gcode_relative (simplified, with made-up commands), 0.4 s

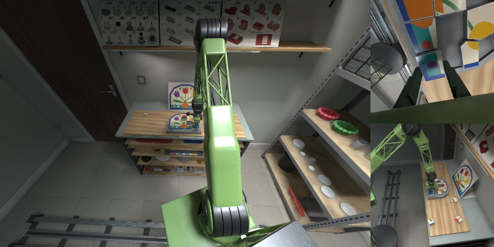R 700 -187 946, 0 0 -100, 92 -39 0, 49. Base. Camera 17 167 1740, 67 -24 -70, -34 -94 0

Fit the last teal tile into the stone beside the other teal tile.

G91 G1 X0.7 Y0.5 Z-8.5 A0.0 B0.0 C0.0 S38.3
